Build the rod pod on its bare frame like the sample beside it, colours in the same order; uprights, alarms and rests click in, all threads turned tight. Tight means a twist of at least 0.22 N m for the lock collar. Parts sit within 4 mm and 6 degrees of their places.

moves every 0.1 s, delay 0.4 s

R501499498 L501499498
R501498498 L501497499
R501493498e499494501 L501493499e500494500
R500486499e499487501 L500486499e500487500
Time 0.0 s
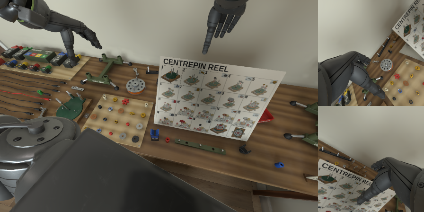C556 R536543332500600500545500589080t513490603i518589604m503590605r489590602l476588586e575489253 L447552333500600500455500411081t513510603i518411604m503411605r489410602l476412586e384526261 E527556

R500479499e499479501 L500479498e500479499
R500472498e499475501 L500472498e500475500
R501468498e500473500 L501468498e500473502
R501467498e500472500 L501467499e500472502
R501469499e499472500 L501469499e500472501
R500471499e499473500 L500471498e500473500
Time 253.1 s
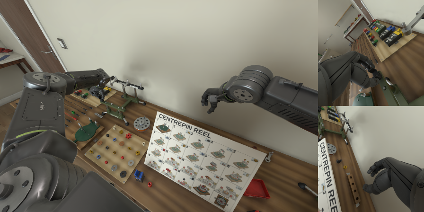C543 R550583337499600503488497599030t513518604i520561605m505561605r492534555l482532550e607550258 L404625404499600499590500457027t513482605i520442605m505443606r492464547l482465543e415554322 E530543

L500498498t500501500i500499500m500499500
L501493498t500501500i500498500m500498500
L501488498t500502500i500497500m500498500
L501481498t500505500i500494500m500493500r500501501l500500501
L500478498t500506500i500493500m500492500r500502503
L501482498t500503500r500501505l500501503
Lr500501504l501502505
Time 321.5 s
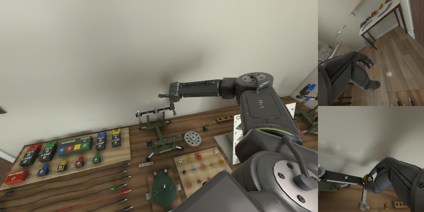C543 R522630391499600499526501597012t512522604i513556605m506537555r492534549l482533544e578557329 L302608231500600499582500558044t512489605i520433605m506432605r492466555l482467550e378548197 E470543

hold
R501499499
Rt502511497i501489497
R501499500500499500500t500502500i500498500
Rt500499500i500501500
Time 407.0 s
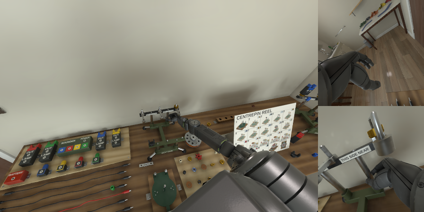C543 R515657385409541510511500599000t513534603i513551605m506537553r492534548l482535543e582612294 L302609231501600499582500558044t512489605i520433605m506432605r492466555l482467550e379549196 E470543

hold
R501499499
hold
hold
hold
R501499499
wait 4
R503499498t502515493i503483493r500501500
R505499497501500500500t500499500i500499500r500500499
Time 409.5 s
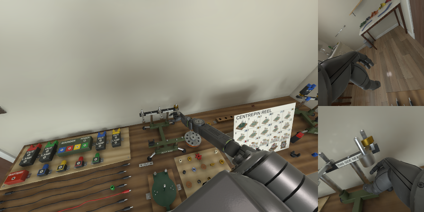C543 R522654385409541510511500599020t513518604i513565605m506536560r492534552l482533547e586610294 L302608231501600499582500558044t512489605i520433605m506432605r492466555l482467550e378549197 E470543

Rl501499502
R507493502498501498500t500497500i500503500
R516482508494502495500
R525476513491504490500
R530480516489505488500
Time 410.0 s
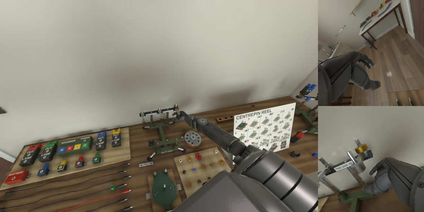C543 R526652384409541510511500599020t513517604i513562605m506536562r492534554l482533548e589609293 L302609232501600499582500558044t512489605i520433605m506432605r492466555l482467550e378549197 E470543

R533487518488507486500
R535491519487507485500
R538493519487508485500e501439534
R542495516488509485500e498450525
R543498514488510485500e497466516
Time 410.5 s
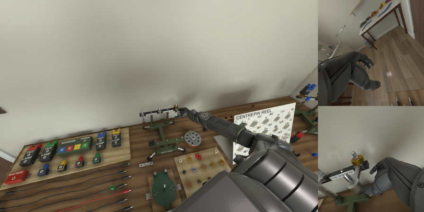C543 R532647388413549509514507599024t512514604i513565605m506536562r492534555l482532550e597594300 L302608232500600499582500558044t512489605i520433605m506432605r492466555l482467550e378549197 E470543

R541498514488510484500e496479511
R541499514488511483500
R548499512486515478500
R556498509484519473500
R563497500483523469500
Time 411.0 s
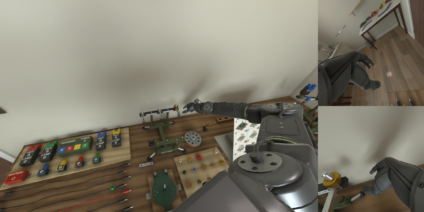C543 R546645395426567508527519594024t512514604i513565605m506536562r492534555l482532550e599571312 L302609231500600499582500558044t512489605i520433605m506432605r492466555l482467550e378549197 E470543

R565498491484526468500
R565505481487527467500
R561517476489527468500
R552538476492523472500
R539556480495518478500
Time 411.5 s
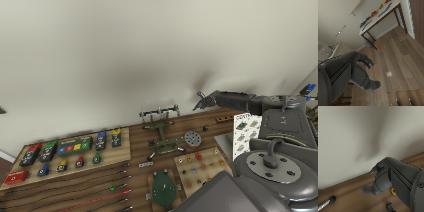C543 R567645400452588505554525581024t512514604i513565605m506536562r492534555l482532550e598567314 L302608231500600499582500558044t512489605i520433605m506432605r492466555l482467550e378549197 E470543

R524563487497511486500
R512558492498506492500
R504539495e476523509
R500521495
hold
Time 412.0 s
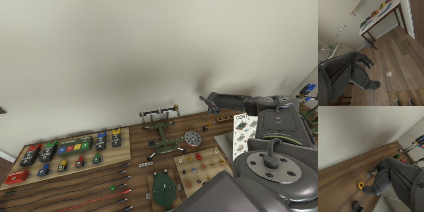C543 R592655392492600501584506553024t512514604i513565605m506536562r492534555l482532550e595570317 L302608232500600499582500558044t512489605i520433605m506432605r492466555l482467550e378549197 E470543

hold
hold
hold
hold
R500510500
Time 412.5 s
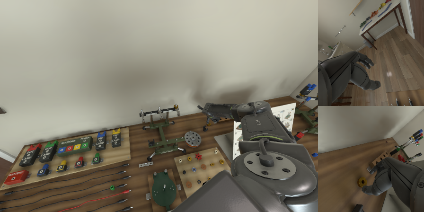C543 R596670390499600500587501549024t512514604i513565605m506536562r492534555l482532550e587579320 L302608231500600499582500558044t512489605i520433605m506432605r492466555l482467550e378549197 E470543

R500518500500499499500
R500523500
R500520500
R500512500
R500506499501500500500
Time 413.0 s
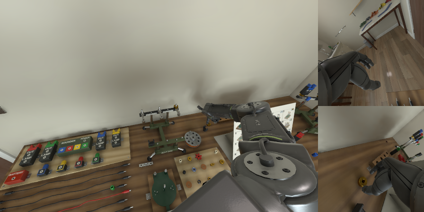C543 R596671390499600500587501549024t512514604i513565605m506536562r492534555l482532550e586579320 L302608231500600499582500558044t512489605i520433605m506432605r492466555l482467550e378549197 E470543

hold
hold
hold
Rt500499500
Rt500505500i500495500
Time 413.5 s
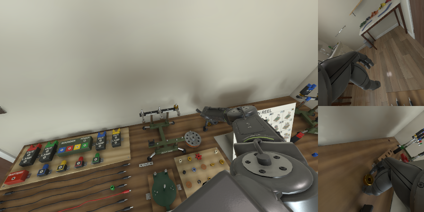C543 R596678391500600500587500549024t512514604i513565605m506536562r492534555l482532550e581585321 L302609231500600499582500558044t512489605i520433605m506432605r492466555l482467550e378549197 E470543

hold
hold
Rt500505500i500496500
Rt500505500i500496500
hold
Rt500505500i500496501
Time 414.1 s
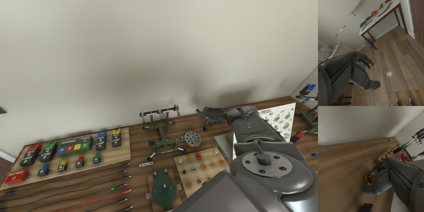C543 R595678391500600500587500549020t513516605i513561605m506536562r492534555l482532550e581585321 L302609232501600499582500558044t512489605i520433605m506432605r492466555l482467550e378549197 E470543

Rt500506500
Rt500506500i500495500
Rt500504499i500496499
Rt501509497i501491497m500500498r500500499l500501499
Rt501515496i502486496m500500497r500500497l500500498
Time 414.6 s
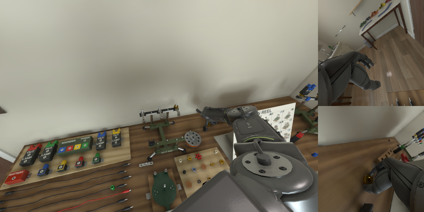C543 R595677391500600500587500549015t513519605i513557606m506536562r492534555l482532550e581585321 L302609232501600499582500558044t512489605i520433605m506432605r492466555l482467550e378549197 E470543

hold
Rm500500497l501500498
Ri502486496m500500497r500500498l501500498
Rr500500498
Rm500500497r499500498l500500498
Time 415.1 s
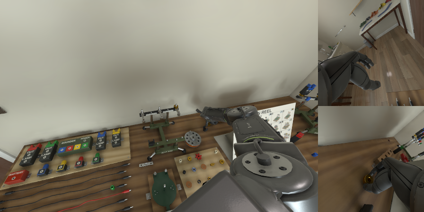C543 R595678391500600500587500549013t512520604i513555605m506536560r492534553l482533549e581585321 L302609232500600499582500558044t512489605i520433605m506432605r492466555l482467550e378549197 E470543

hold
R501499499m500500497r500500498l500500498
R501488499
R500473500
R500451500m500501499r500501499l500501499
R498434499500498500500
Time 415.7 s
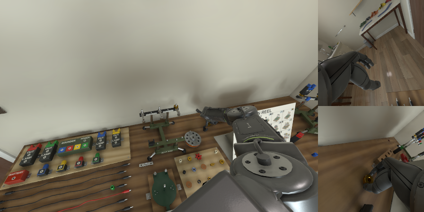C543 R595678391500600501587499549013t512521604i512555605m506536555r492534550l483533546e581585321 L302609232501600499582500558044t512489605i520433605m506432605r492466555l482467550e378549197 E470543

R497421498500496500500
R494416498500494500500
R490414498499491500500r499501499l500501499
R484416498499487501500
R475421498499480501500
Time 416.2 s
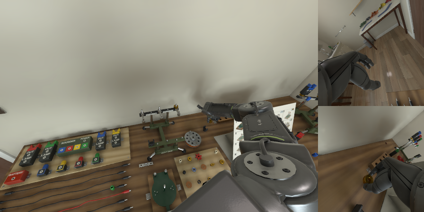C543 R595665391500600500587499550013t512520604i512555605m506537553r492534548l482533544e589576319 L302608231500600499582500558044t512489605i520433605m506432605r492466555l482467550e378549196 E470543

R465429497499472501500
R456448496499465500500
R451468495499460500500
R448485495500458500500
R447494495500457501500
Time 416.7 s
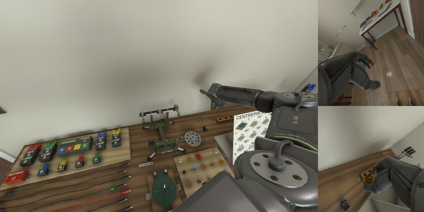C543 R590632390500600500579500562013t512520604i512555605m506537553r491535547l482535543e602561311 L302608231500600499582500558044t512489605i520433605m506432605r492466555l482467550e378549197 E470543

R446498495500457501500
R446500495499456501500
R446500495499456501500
R446499495499456501500
R446499495500457501500
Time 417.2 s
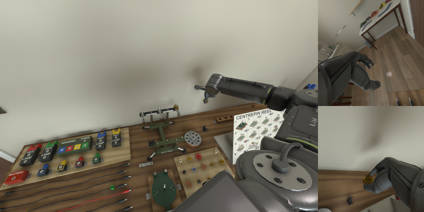C543 R571618389501600500536500593013t512520604i512555605m506537553r491535547l482535543e606557307 L302608232500600499582500558044t512489605i520433605m506432605r492466555l482467550e378549197 E470543

R446499495500457502500e486504517
R446499495500457502500
R446498495499457502500
R446499495499456501500
R446499495500457502500
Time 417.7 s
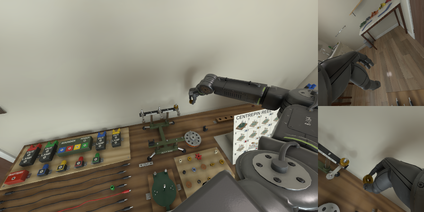C543 R549618387501600498476502597013t512520604i512555605m506537553r491535547l482535543e603559310 L302608232500600499582500558044t512489605i520433605m506432605r492466555l482467550e378549197 E470543

R446499495500457502500
R447499495500457502500
R448500495500458501500e455510528
R451502495500460501500
R461506496500468501500
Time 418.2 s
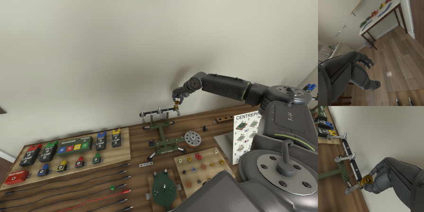C543 R526618385501600498424503565013t512520604i512555605m506537553r491535547l482535543e595562318 L302609231500600499582500558044t512489605i520433605m506432605r492466555l482467550e378549197 E470543

R473510496500477501500
R486509497
R495505498500495501500
hold
hold
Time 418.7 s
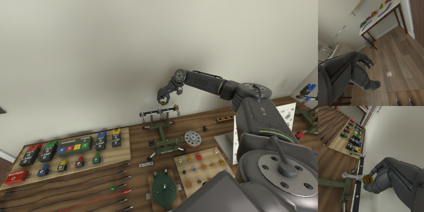C543 R506619383501600497401502514013t512520604i512555605m506537553r491535547l482535543e578566329 L302608231500600499582500558044t512489605i520433605m506432605r492466555l482467550e378549196 E470543

hold
hold
R501500499
R501502499
R502503499
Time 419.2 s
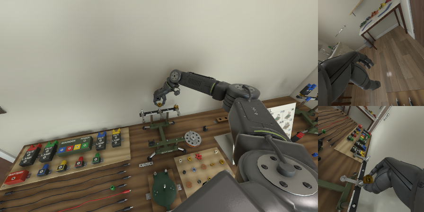C543 R502621383500600497400500503013t512520604i512555605m506537553r491535547l482535543e573568330 L302608231500600499582500558044t512489605i520433605m506432605r492466555l482467550e378549196 E470543

R502504499
R501504499
R501505499
R501505499
R501506499
R501506499
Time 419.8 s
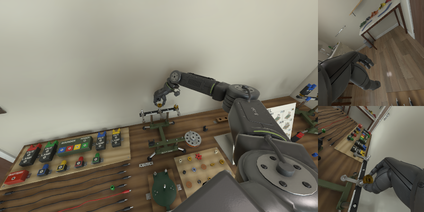C543 R502622383500600497400501503013t512520604i512555605m506537553r491535547l482535543e573568330 L302608231500600499582500558044t512489605i520433605m506432605r492466555l482467550e378549196 E470543

R501506499
R501506499
R501506499
R501507499
R501507499
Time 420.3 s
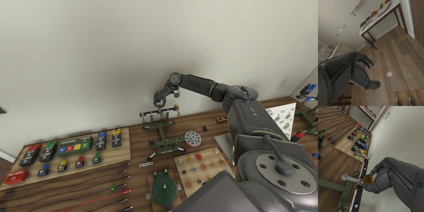C543 R502625383500600497400501503013t512520604i512555605m506537553r491535547l482535543e573569330 L302608231500600499582500558044t512489605i520433605m506432605r492466555l482467550e378549196 E470543

R501506499
R501506499
R501505499
hold
hold
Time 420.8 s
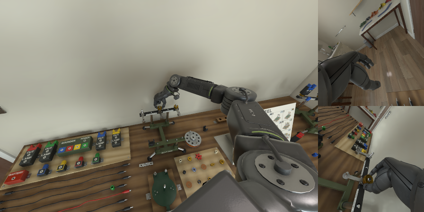C543 R502628383500600497400500503013t512520604i512555605m506537553r491535547l482535543e572571330 L302608231500600499582500558044t512489605i520433605m506432605r492466555l482467550e378549196 E470543

hold
R502501500500519499500t503518495i503483494r500501499
R502501501500538498500t503519495
R502501500501552498500i503483494
R502501499501556499500
R501501499501557500500e508491498
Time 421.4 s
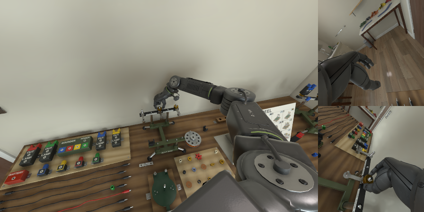C543 R502629383500600497400500503013t512520604i512555605m506537553r491535547l482535543e572571330 L302608231500600499582500558044t512489605i520433605m506432605r492466555l482467550e378549197 E470543

R501501500501559500500
R501500500501560500500
R501500500502561499500
R502500500502562499500e471508511
R502500500502559498500
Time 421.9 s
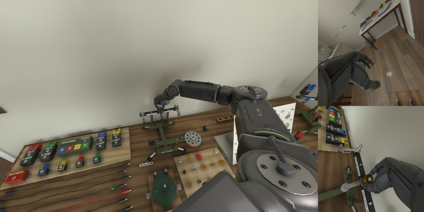C543 R502630383502600497422504562012t512521604i513555605m506537553r491536547l482535543e579567328 L302609231501600499582500558044t512489605i520433605m506432605r492466555l482467550e378549197 E470543

R502500500502543499500e470502511
R501500500501524499500
hold
hold
Rt505518495
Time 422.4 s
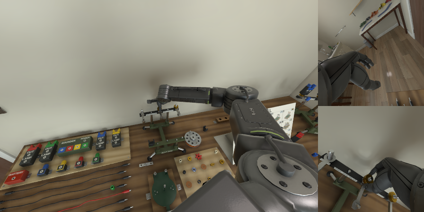C543 R502630383500600497494503600012t512521604i513555605m506537553r491536547l482535543e572569331 L302609231500600499582500558044t512489605i520433605m506432605r492466555l482467550e378549197 E470543

hold
Rt503509498i501491498
Rt499500500i500500501
R501501499500489500500t499499500i500501500
R501501499500470501500t499499500i500501500
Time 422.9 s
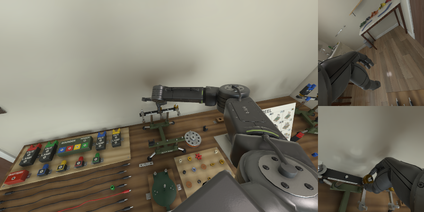C543 R502629383500600497515502599012t512521605i513555605m506537553r491536547l482535543e568569332 L302608231500600499582500558044t512489605i520433605m506432605r492466555l482467550e378549197 E470543

R502500499499453502500t500498500i500502499
R503499500499443502500t500498500i500502500
R503499499500440502500t501496500i500504500m500499503r500499503l500500502e523489492
R502499500500439503500t501498500m500500505l500499502
R501498501501441503500m500500506r500498506l500498505
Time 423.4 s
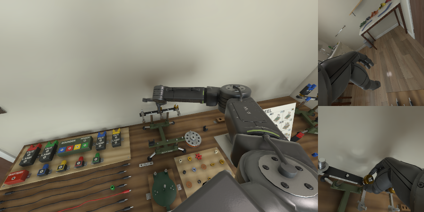C543 R502630383501600497504503600016t511519605i513557606m506537553r491536547l482535543e570569331 L302609231501600499582500558044t512489605i520433605m506432605r492466555l482467550e379549197 E470543

R501497502501443504500m499500505r500500504l500499503
R501498502500443503500m499500504r500500503
R501498501500442503500m500500503r500500502l501500501
R500498499500450504500t501501500l501500501
R499498498500467504500m500500501r500500502l501500501
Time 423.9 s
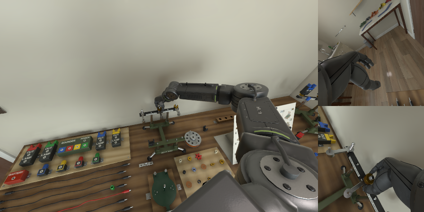C543 R502630383502600496429504571021t512516605i513562606m506537558r491535550l482533545e578565328 L302608231500600499582500558044t512489605i520433605m506432605r492466555l482467550e378549197 E470543

Rl500500501
Rr500500501l500500501
Rr500499501l500500501
R501499499l500500501
Rt500504500i499497500
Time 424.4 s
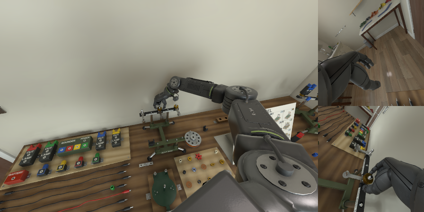C543 R502630383501600497400501506020t512516605i513562606m505537562r492534554l482533548e572570330 L302608231500600499582500558044t512489605i520433605m506432605r492466555l482467550e378549196 E470543

R501499499501501500500t500506500i499494500
R501499499502501500500
R502498498503501500500t500501500i500494500
R502497498503505500500t500506498i501494498r500500499
R502498498502521499500t501513496i502488496m500500498r500500498l501500498
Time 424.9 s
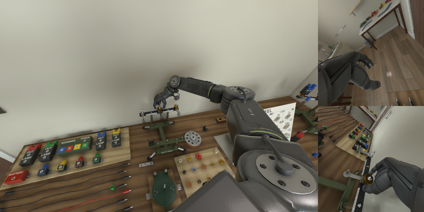C543 R502629383500600497400500502019t513517605i513561606m505537562r492534556l482533550e571570331 L302608231500600499582500558044t512489605i520433605m506432605r492466555l482467550e378549197 E470543

R502499499501539499500t501519494i503482494m500500497r500500497
R501499498500551500500e518483495
R501498498501555501500t503518495m500500497r500500498l501500498
R500498497501556501500t504517495r500500498
R500498498501558501500m500500497r500500498l500500498
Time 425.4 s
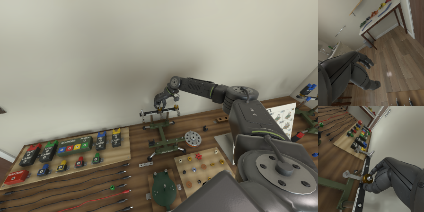C543 R502629383501600500400501509013t513521604i513556605m505537562r492534555l482533549e574569329 L302608231501600499582500558044t512489605i520433605m506432605r492466555l482467550e379549196 E470543

R500498500501560501500
R500498500502561501500t505517495m500500497r500500498l500500498
R500498500502562501500
R500497499502560500500e465505513
R500497499501544500500m500501498r500501498l500501499
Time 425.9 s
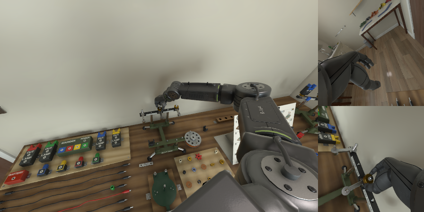C543 R503630382502600499433502574012t511522604i513556605m505537557r492533552l483533546e580565328 L302608231500600499582500558044t512489605i520433605m506432605r492466555l482467550e378549196 E470543

hold
hold
R501498499
Rt505517495r500501499l500501499
hold
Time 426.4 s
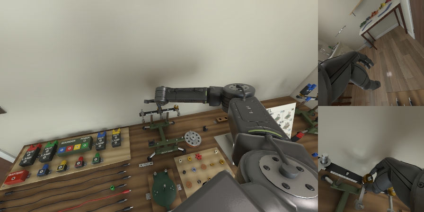C543 R502629383500600500508500600012t511522604i513556605m505537554r492534549l482533544e570568331 L302608231500600499582500558044t512489605i520433605m506432605r492466555l482467550e378549196 E470543

hold
Rt504513496i502487496
R501498499500496500500t501505499i500496499
R501498499500479500500t500499500i500501500
R501499499500459500500t500499500i500501500
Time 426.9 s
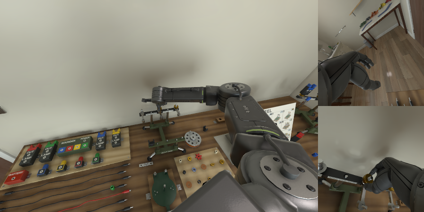C543 R502629383500600500516500599012t512522604i513556605m505538553r492535548l482535543e568568332 L302608231500600499582500558044t512489605i520433605m506432605r492466555l482467550e378549196 E470543

R501499499500443500500t500498500i500501500e531491489
R502500499500436500500t500498500i501502500
R502500499499435500500t500496500i501503500
R502499500499437501500t500497500i500503500
R502498501500440501500
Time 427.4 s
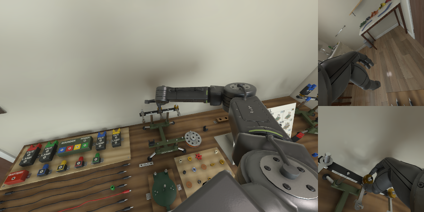C543 R502629383501600500489500599016t512520604i513559606m505538553r492535547l482535543e572567331 L302609231501600499582500558044t512489605i520433605m506432605r492466555l482467550e379549196 E470543

R501498502500441502500r500500501l500500501
R501498501500440502500m500499504r500498502l501498502
R500498500500440503500m500498506r500499505l500498504
R500498498500455503500m500499506l500499503
Rt501500500m500500505r500500503
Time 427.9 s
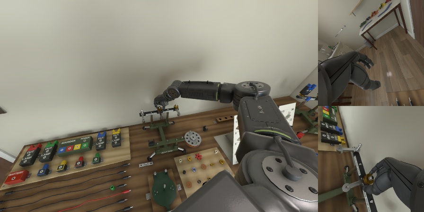C543 R503630383503600499416503554021t512516604i513562606m505538553r492535547l482535543e579564328 L302609231500600499582500558044t512489605i520433605m506432605r492466555l482467550e378549197 E470543

R500499498500490501500m500501504r500500502l500500501
Rl500500501
Rr500500502l500500501
Rr500500502l501500503
Rt500505500i500495500
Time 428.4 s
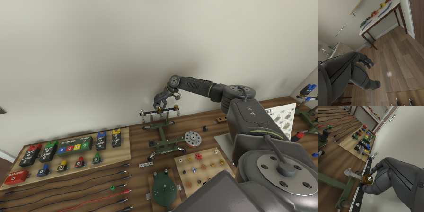C543 R502629383500600500400500494020t512516604i513562605m505536560r492534553l482533547e572569331 L302609231501600499582500558044t512489605i520433605m506432605r492466555l482467550e379549196 E470543

R501500500500501500500
R501499500501502500500i500494500
Rt500504500
R501499499501513500500i500495499e508495498
R502500500500532500500t500510498i501489497m500500498r500500498l500500498
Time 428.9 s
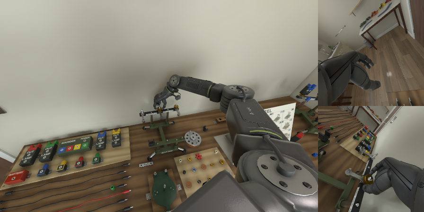C543 R502629383500600500400500493017t513519604i513560606m505537562r492534555l482533550e571569331 L302609231500600499582500558044t512489605i520433605m506432605r492466555l482467550e378549197 E470543

R502500500500549500500t501517495i502482494m500500497
R502500499500557501500t502517495r500500497l500500498e521480494
R501500498501558501500t503518495i503482494m500500497l500500498
R500499498501558502500r500500498
R500499498501559502500m500500497r500500498l500500498
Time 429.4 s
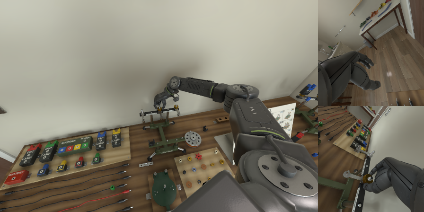C543 R502630383502600500401502513013t512521604i513557605m505537561r492534554l482533549e574568330 L302609231501600499582500558044t512489605i520433605m506432605r492466555l482467550e379549196 E470543

R500499499501562502500i502482494r500500498
R500499500501565501500
R500499500501567501500t506518495m500500498r500500498l500501498e465510513
R500499500502558500500
R500499499502538500500
